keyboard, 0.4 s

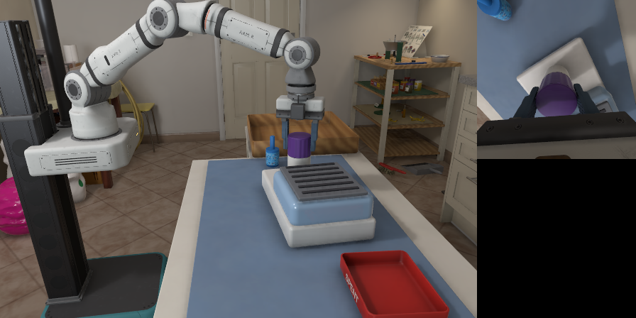R 143 306 864, 0 100 0, 94 1 -33, 57. Base. Camera 444, -1 37 93, 100 4 0

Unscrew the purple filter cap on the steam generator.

> d1 r1 s1 q51 x13
